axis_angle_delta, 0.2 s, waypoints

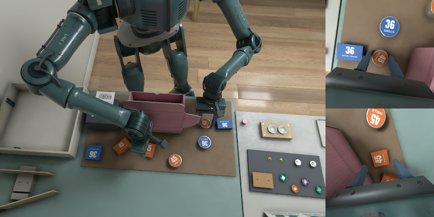R 482 -222 78, 3 7 -100, 79 -61 -1, 74. L 473 48 29, 32 -14 -94, -44 -90 -1, 49. Base. Camera 732 -271 926, -39 18 -90, 38 92 2

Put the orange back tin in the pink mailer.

left position: 0.0 0.0 -0.1; rotation: -0.62 -0.71 0.33 0.1; gripper: 4.6
base: 0.0 0.0 0.0
